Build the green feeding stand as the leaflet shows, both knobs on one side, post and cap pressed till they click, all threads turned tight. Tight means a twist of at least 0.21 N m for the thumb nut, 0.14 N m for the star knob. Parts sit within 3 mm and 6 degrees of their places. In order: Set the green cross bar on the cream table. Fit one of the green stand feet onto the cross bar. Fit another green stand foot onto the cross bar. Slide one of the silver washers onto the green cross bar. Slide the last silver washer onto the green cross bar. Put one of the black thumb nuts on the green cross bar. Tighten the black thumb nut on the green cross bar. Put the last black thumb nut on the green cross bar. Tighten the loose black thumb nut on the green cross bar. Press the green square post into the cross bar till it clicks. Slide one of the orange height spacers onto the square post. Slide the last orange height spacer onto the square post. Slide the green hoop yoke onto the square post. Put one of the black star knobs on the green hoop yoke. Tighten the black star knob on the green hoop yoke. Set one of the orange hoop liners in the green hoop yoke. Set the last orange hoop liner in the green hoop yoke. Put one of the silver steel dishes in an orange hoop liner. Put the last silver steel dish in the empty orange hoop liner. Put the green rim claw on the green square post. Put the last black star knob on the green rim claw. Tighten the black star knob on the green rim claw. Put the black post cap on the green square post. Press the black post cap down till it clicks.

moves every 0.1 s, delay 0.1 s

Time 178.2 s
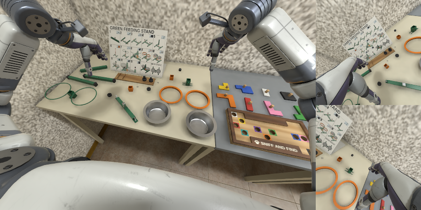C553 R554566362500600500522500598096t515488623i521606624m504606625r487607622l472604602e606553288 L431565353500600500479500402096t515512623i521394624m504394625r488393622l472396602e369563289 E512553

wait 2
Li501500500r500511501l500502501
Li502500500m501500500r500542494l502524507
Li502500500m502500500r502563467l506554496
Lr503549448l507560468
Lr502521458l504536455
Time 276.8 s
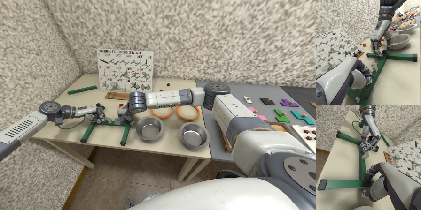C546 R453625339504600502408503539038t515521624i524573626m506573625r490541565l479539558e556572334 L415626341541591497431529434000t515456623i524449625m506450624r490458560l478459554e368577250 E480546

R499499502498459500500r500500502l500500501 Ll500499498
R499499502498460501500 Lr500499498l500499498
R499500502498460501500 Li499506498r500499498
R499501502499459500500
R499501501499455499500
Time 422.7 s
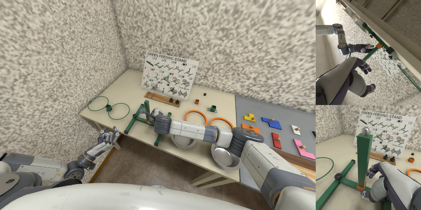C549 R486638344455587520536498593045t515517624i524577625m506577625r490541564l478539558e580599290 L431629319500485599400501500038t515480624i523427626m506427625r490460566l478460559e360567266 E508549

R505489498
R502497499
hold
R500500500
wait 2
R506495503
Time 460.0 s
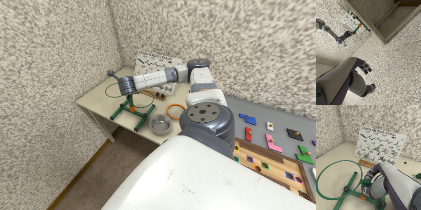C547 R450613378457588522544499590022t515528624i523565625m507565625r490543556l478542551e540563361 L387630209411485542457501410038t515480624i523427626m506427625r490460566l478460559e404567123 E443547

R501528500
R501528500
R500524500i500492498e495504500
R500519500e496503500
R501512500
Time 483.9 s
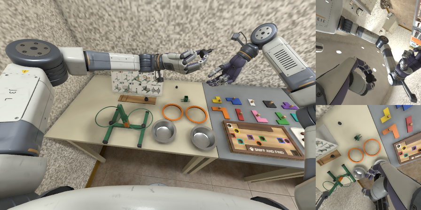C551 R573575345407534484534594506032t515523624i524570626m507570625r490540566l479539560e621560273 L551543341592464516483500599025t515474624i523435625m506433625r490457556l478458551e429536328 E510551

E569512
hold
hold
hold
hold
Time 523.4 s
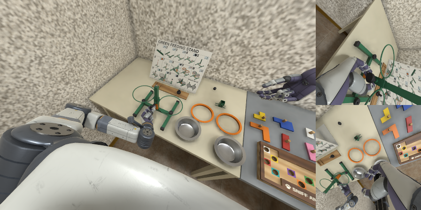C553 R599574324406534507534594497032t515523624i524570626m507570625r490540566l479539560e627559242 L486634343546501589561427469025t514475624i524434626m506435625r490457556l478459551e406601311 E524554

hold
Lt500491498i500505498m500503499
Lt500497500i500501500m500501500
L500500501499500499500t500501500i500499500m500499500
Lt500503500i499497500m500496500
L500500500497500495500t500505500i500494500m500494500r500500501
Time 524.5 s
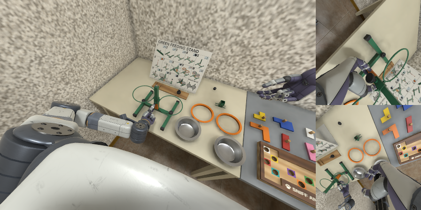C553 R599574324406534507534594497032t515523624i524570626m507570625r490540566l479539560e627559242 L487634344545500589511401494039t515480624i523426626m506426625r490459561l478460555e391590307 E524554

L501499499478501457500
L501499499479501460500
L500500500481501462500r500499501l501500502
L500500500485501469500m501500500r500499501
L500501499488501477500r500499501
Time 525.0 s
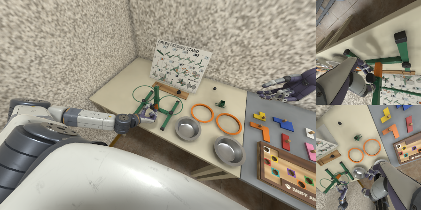C553 R599574324406534507534594497032t515523624i524570626m507570625r490540566l479539560e627559242 L487633344545500589441425529039t515480624i523427626m506426625r490460565l479461558e378580298 E524554

L500500499490501481500l500500501
L501500499491500482500r500500501
L501500499491500483500e497517474
L500500500492500484500e498517475
L499501501493500486500e500510487
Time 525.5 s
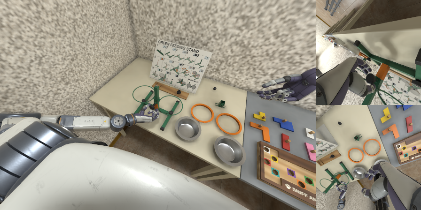C553 R599574324406534507534594497032t515523624i524570626m507570625r490540566l479539560e627560242 L487634343546500589420456541039t515480624i523427626m507426625r490460566l479461559e376587286 E524554

L499501501494500487500
L501499500494500487500
L501499500493500487500e502491516
L500500500493500487500
L500500500493500486500
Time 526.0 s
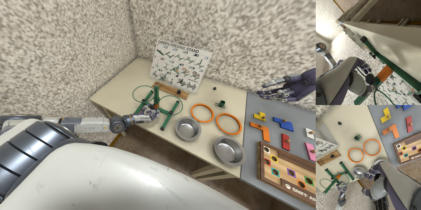C553 R599574324406534507534594497032t515523624i524570626m507570625r490540566l479539560e627559242 L487633343546500589412482545039t515480624i523427626m507426625r490460566l479461559e377584291 E524554

L500499499488500476500
L500499500481500464500
L500500500478500457500
L501500500478499456500t500495500i500506500m500505500
L500499500478499456500
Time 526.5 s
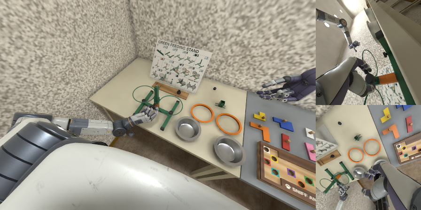C553 R599574324406534507534594497032t515523624i524570626m507570625r490540566l479539560e627559242 L487633343546500589421547540038t515480624i523427626m507427625r490460566l479461559e384595292 E524554

L500499500479500459500t500495500i500507500m500505500
L500500500486500473500t500495500i500506500m500505500
Lt501500500i500501500m500505500
Li500500499m500505500
L499500501501499501500t501494499i500505499m500501500
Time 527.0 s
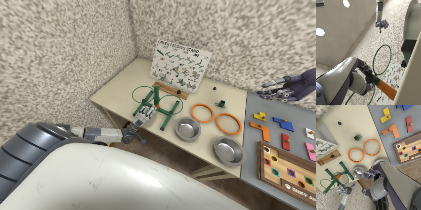C553 R599574324406534507534594497032t515523624i524570626m507570625r490540566l479539560e627559242 L487633343546500589454586524028t514477625i524434626m507434626r490460566l479461559e390603289 E524554

Lt501488498i499507499m499502499r500500498l500500498
L500500501502500504500r500500497l501500497
L501500501509500518500m500503498r500500497
L501500500517500534500i499507498r500500497l501499498
L500500500521500541500t501488498m500503499r500500497l500500498
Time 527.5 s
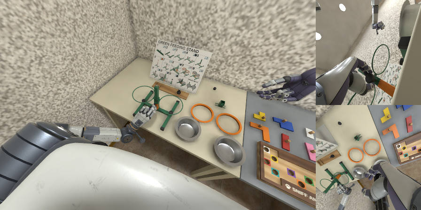C553 R599574324406534507534594497032t515523624i524570626m507570625r490540566l479539560e627559242 L487633343545500589439573531026t514475625i524435626m506434625r490460563l479460557e386598291 E524554

L500501501522500544500t501487497i499508498m500504499r500500497l500500498
L500501501521501543500t501486497r500500497l500500498
L500500501520501540500r500500497l500499498
L500500500516501531500m500505498l500499498
L501501500510500521500r500499498l500499498
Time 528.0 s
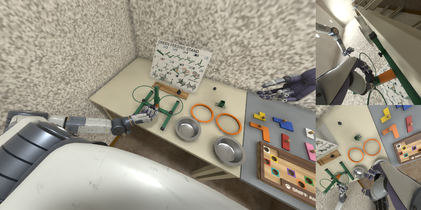C553 R599574324406534507534594497032t515523624i524570626m507570625r490540566l479539560e627559243 L487633343545500589411495545026t514475625i524435626m507434625r491460559l479460553e377584293 E524554

L501501500507500514500e497503490
L500500500506500512500
L500500501506500512500t501487497r499499499l500499499
L501500501506500512500e499511484
L500500500506500511500
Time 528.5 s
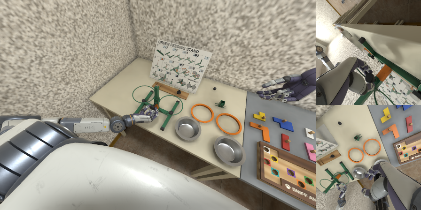C553 R599574324406534507534594497032t515523624i524570626m507570625r490540566l479539560e627560242 L487634343545500589416466543025t514475625i524435626m507434625r490459557l478458551e376587286 E524554

L501499500507501512500r500498499
L501500501509501516500
L500501501510500519500
L499501501510499521500
L499501501511500522500
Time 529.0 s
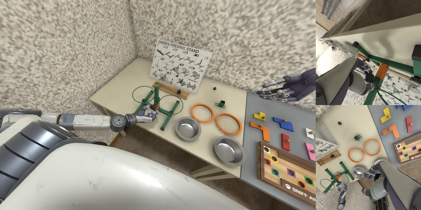C553 R599574324406534507534594497032t515523624i524570626m507570625r490540566l479539560e627559242 L487633343546499589430438535026t515475625i524435626m507434625r490457556l478458551e378580296 E524554

L499501501514500528500
L499501501517500535500
L500501501519500539500
L500501501521500543500
L500501501522500544500
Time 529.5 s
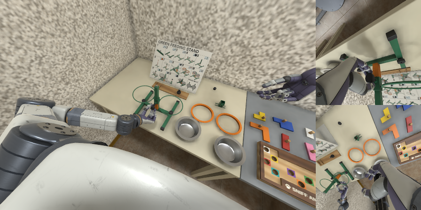C553 R599574324406534507534594497032t515523624i524570626m507570625r490540566l479539560e627559242 L487634344546500589481402510026t514475625i524435626m507434625r490457556l478458551e388587306 E524554

L500500501522500544500
L500500501523500544500
L500500501522499543500
L500500501516499530500t500487497m500503499
L501500500507499512500
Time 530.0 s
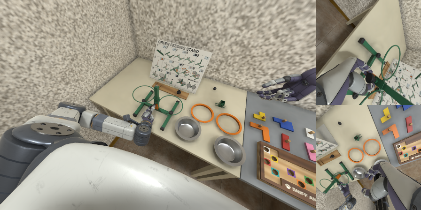C553 R599574324406534507534594497032t515523624i524570626m507570625r490540566l479539560e627559242 L486634344546501589556423472026t514475625i524435626m507434625r490457556l478458551e405601311 E524554

hold
hold
hold
L500500501t500491498i499506498m500503499
Lt500497500i500502500m500501500
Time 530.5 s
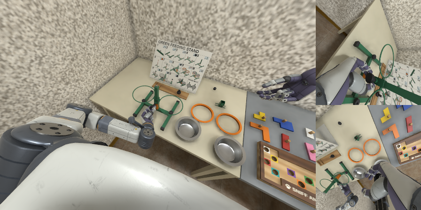C553 R599574324406534507534594497032t515523624i524570626m507570625r490540566l479539560e627559242 L486634344545500589560426469026t514475625i524435626m507434625r490457556l478458551e406601311 E524554

L500501501499500499500t500501500i500499500m500499500
L500501501498500496500t500503500i500496500m500496500
L500500501490500481500t500505500i500493500m500494500
L500500500482500465500t501505499i500491499m500494500r500501502l500501501
L500500499479500458500t501502499i500495499r500502506l501502505
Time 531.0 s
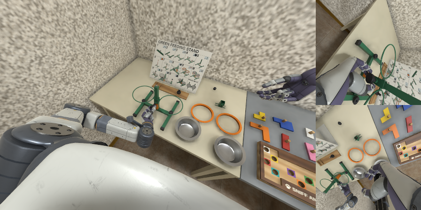C553 R599574324406534507534594497032t515523624i524570626m507570625r490540566l479539560e627559242 L486634344545500589544413478036t514480625i524429626m507429625r490457556l478458551e399597309 E524554

L500500499478500456500t501500500r500501504l500502504
L501500499477500456500t500499500i499501500r500503504l501502505
L501500499477501456500t500499500r500501505l500501504
L501499499479501459500i500501500l501500504
L500499500481501462500r500499503l500500502
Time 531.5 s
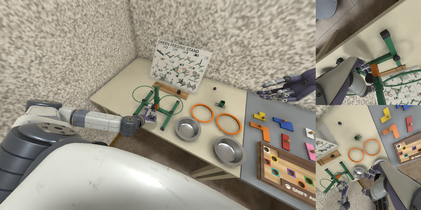C553 R599574324406534507534594497032t515523624i524570626m507570625r490540566l479539560e627559242 L487634344545500589465408517039t515481624i523427625m507427625r490460564l478461558e382582302 E524554

L500500500484501468500t500499500
L500501499487501476500r500500501e490499485
L500500499490501481500
L501500500491500482500
L501500499491500482500e497521469
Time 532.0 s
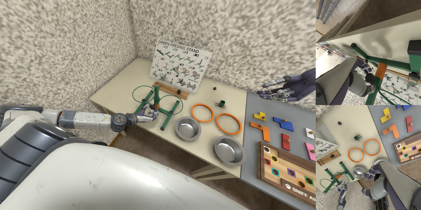C553 R599574324406534507534594497032t515523624i524570626m507570625r490540566l479539560e627559242 L487633343546500589427443538038t515480624i524427625m507427625r490460566l478461559e376583292 E524554

L500500499492500484500e499522467
L498501500494499488500
L499501501495499489500
L501500501494500489500
L501499501494501488500
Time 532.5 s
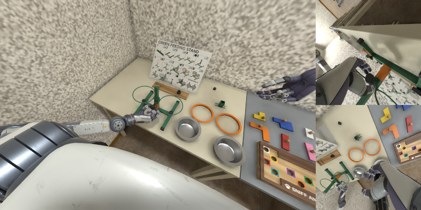C553 R599574324406534507534594497032t515523624i524570626m507570625r490540566l479539560e627560243 L487634344545500589415469543038t515480624i524427625m507427625r490460566l478461559e376588286 E524554

L501499500494500488500
L500499499495500489500
L500499499494500488500
L500500500489500478500
L500500501482500465500
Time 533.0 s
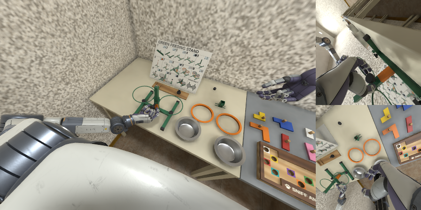C553 R599574324406534507534594497032t515523624i524570626m507570625r490540566l479539560e627560242 L487634344545500589411495545038t515480624i524427625m507427625r490460566l478461559e378587291 E524554

L500500501478500458500
L500499500478500456500t500497500i500503500m500504500
L500499499478499456500t500495500i500505500m500505500e522536489
L500499500478499457500m500505500
L500499500486500472500t500496500i500505500m500505500
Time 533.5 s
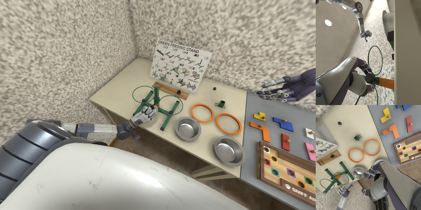C553 R599574324406534507534594497032t515523624i524570626m507570625r490540566l479539560e627560242 L487633343546500589440574530031t515476624i524431625m507431625r490460566l478461559e388602288 E524554

L500500500495500490500t500496500i500505500m500505500
Lt501501500i499500500m500505500
L500500501500499501500t501497499i499501499m499501499
L500500501501499501500t501492498i499503499m499502498r500500499l501500499
L500500501502500503500t501490498i500504499m500503498r500500497l501500497
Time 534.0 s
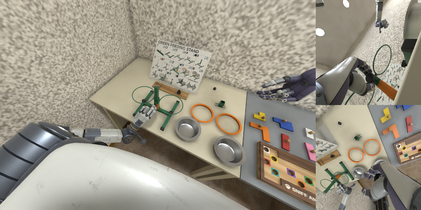C553 R599574324406534507534594497032t515523624i524570626m507570625r490540566l479539560e627560242 L487633343546500589454585524027t515476624i523433625m506434625r490460566l478461559e390604288 E524554

L500500500508500516500
L500500500516500532500i500505499r500500497l501500497
L500501500521500541500i499505499r500500497
L500501500522500544500t500491498m500504499r500500497l500500498
L500501500522501543500t500490498i499506499m500505499r500500497l500500498
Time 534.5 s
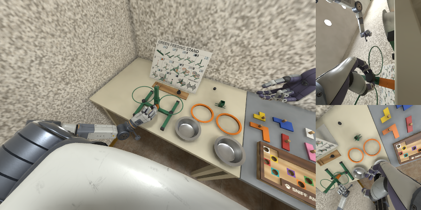C553 R599574324406534507534594497032t515523624i524570626m507570625r490540566l479539560e627560242 L487633344545499589420545540026t515474624i524433625m507434625r490460561l479461555e381592291 E524554

L500501501521501542500t500489498r500500497l500499498
L500502500516500532500l500499498e490490492
L500501500509501519500r500499498
L500501500505500512500l500499499
L500501500504500509500
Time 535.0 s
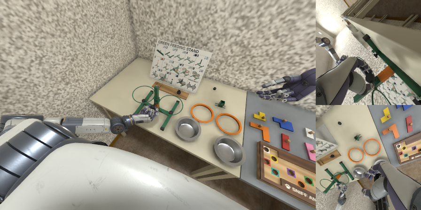C553 R599574324406534507534594497032t515523624i524570626m507570625r490540566l479539560e627560242 L487633344546500589413482545026t514474624i524434625m507435625r491459558l479460552e376586288 E524554

L500501500504500509500r499499499l500499499
L500501501505500509500
L500501501505500509500
L500501500505500509500t502488497r500499499e501514481
L501500500505500509500e500505494
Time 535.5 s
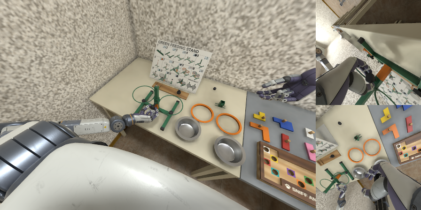C553 R599574324406534507534594497032t515523624i524570626m507570625r490540566l479539560e627560242 L487634344546500589417464542026t514475624i524434625m507435625r490458557l478459551e376591281 E524554

L502499500506500511500e500488519
L501500501507500515500
L499502501509500518500
L498502502510500519500
L499501501509500519500
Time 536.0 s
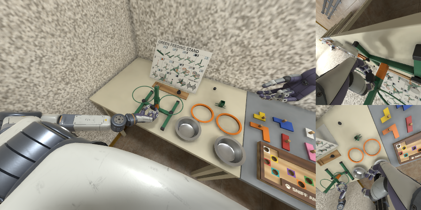C553 R599574324406534507534594497032t515523624i524570626m507570625r490540566l479539560e627559242 L487633343546499589430438536025t515475624i524434625m507435625r490458556l478459551e377581295 E524554

L499501501512499525500
L499501501516500533500
L499501501519500538500
L499502501521500541500
L499501501522500543500
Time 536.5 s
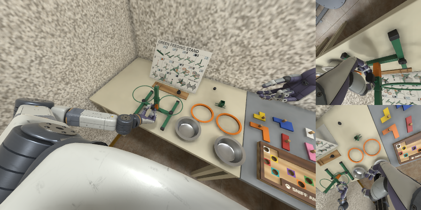C553 R599574324406534507534594497032t515523624i524570626m507570625r490540566l479539560e627559242 L487634344546499589476404512025t515475624i524434625m507435625r490458556l478459551e386586305 E524554

L499501501522500544500
L499501501522499544500
L499500501522499544500t500488497r500499500
L499499501518499535500
L500500501510499518500
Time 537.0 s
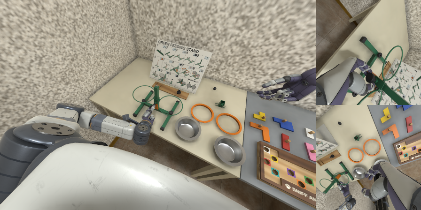C553 R599574324406534507534594497032t515523624i524570626m507570625r490540566l479539560e627559242 L486634344546501589554420473025t515475624i524434625m507435625r490457556l478459551e405601310 E524554

hold
hold
hold
L500500500500500500500
hold
Lt499494499i500503499m500502499
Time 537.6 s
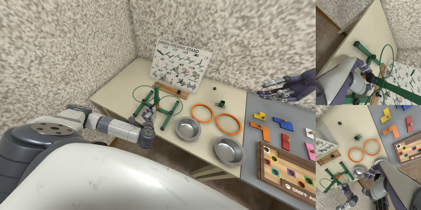C553 R599574324406534507534594497032t515523624i524570626m507570625r490540566l479539560e627559242 L486634344545500589561427469026t515475624i524433625m507435625r490457556l478459551e406602310 E524554

Lt500499500i500501500m500501500
L500500501499500499500t500502500i500498500m500498500
Lt500504500i500496500m500496500
L500500500496500491500t500505500i500494500m500492500r500501502l500501501
L500500500487500474500l500501503
L500501500480500461500t500501500r500502506
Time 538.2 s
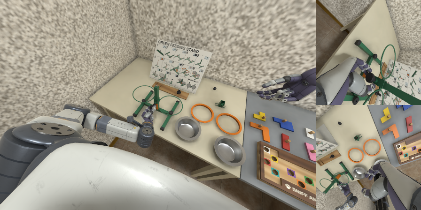C553 R599574324406534507534594497032t515523624i524570626m507570625r490540566l479539560e627559242 L486634344545500589546414477038t515480624i524427626m507427625r490458558l478460552e401599309 E524554

L500500500478500457500r500501504l501501505
L500500499477500456500
L501499499477500456500r500500502l500500503
L501499500478500457500l500500502
L501500500480501460500r500500502l500500502
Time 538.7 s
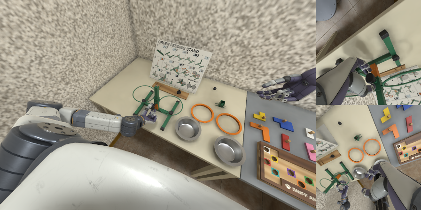C553 R599574324406534507534594497032t515523624i524570626m507570625r490540566l479539560e627559242 L487634344544500590467407517039t515480624i524427626m507426625r490459563l478460558e383584303 E524554

L501500499482501464500r500500502
L500500499486501471500r500500502
L500500499489501478500
L500500500491501482500r500501501e494508481
L501500500491500483500
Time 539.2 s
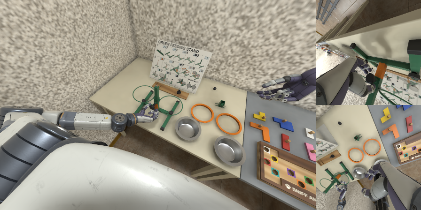C553 R599574324406534507534594497032t515523624i524570626m507570625r490540566l479539560e627559242 L487633344546500589428442537039t515480624i524427626m507426625r490459566l478460559e377583293 E524554

L504499499491501482500
L504499499493501485500
L498502500494499489500
L495501501495499491500
L497500501495499491500
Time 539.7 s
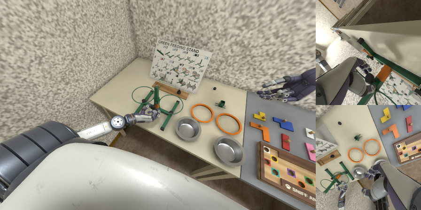C553 R599574324406534507534594497032t515523624i524570626m507570625r490540566l479539560e627559243 L487634344546501589416468544039t515480624i524427626m507426625r490460566l478460559e384606260 E524554

L500499502495500489500e520519475
L501499502495500489500
L500499501496500490500
L500499500495499489500
L501499499490499481500
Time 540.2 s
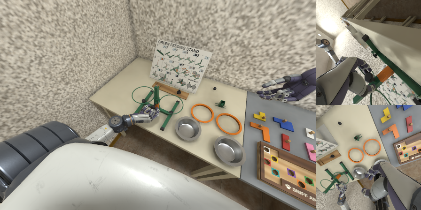C553 R599574324406534507534594497032t515523624i524570626m507570625r490540566l479539560e627559242 L487634344546500589412490545039t515480624i524427626m507426625r490460566l478460559e394615249 E524554

L501499500484500468500
L500499501480500459500
L500499501478500457500t500499500i500502500m500502500
L500499500478500457500t500495500i500506500m500505500e535513491
L500499500478499457500m500505500e522508498
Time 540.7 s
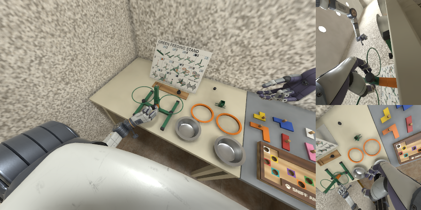C553 R599574324406534507534594497032t515523624i524570626m507570625r490540566l479539560e627559242 L487633344546500589433566535035t515478624i524429626m507428626r490460566l478460559e416625239 E524554

L500500501484499469500t500495500i500506500m500506500e507503503
L500500501494499487500t501500500i500506500m500506500
Lt501501500i500501500m500506500e495499504
L500500500500500501500m500506500
L500501501501500502500t501494499i499504499m500501499
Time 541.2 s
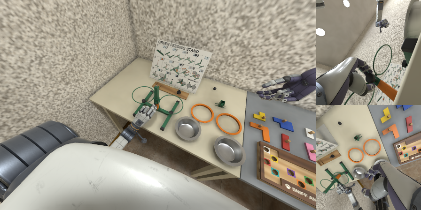C553 R599574324406534507534594497032t515523624i524570626m507570625r490540566l479539560e627559242 L487633344545500589454586524028t515478625i524433626m507436626r490460566l478460559e416626241 E524554

L500501501501500502500t501489498i499507499m499502498r500499498l501500499
L500501500506500513500m499503498r500500497l501500497
L500501500515500530500r500500497
L500501500520500540500i499506498r500500497l500500498
L500501500522501543500r500500497l500500498
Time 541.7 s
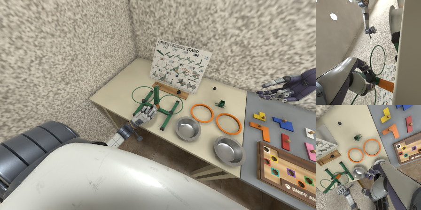C553 R599574324406534507534594497032t515523624i524570626m507570625r490540566l479539560e627560242 L487633344545500589426556538026t515475624i524434626m506435625r490460562l479460556e406622244 E524554

L500502500522501543500t501491498i499507498m500504498r500500497l500500498
L500502500522500543500t501489498i499508498m500505498r500500497l500499498
L500502500519500539500t501488497r500499497l500499498
L500501500516500532500l500499498
L501501500514501528500t502488497r499499498l500499498
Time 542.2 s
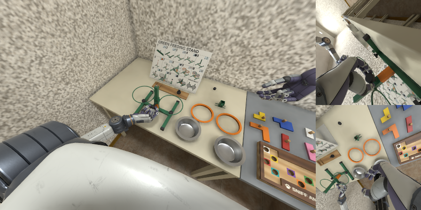C553 R599574324406534507534594497032t515523624i524570626m507570625r490540566l479539560e627560242 L487634344546500589414475544025t513476624i524435626m506436625r490459558l479459553e383605262 E524554

L502500500513500526500l500499498
L499500501513500526500t502489498i499505499m500503499r500499499e487450571
L497501502513499526500t501490499m500502500e499466550
L498502501513500527500r500498499e506482534
L499501501516500533500t501490498i499506498m500503499
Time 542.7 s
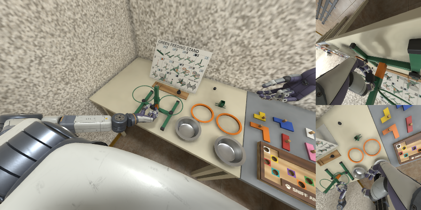C553 R599574324406534507534594497032t515523624i524570626m507570625r490540566l479539560e627559242 L487633344546499589438428531026t514476625i524435626m506436625r490458556l478458551e377584293 E524554

L499502501520500540500t501489497i499507498
L500502501521500544500t501487497i499508498m500504498
L500501501521500544500
L500501500522500544500t501487497i499507498
L500500501523500544500
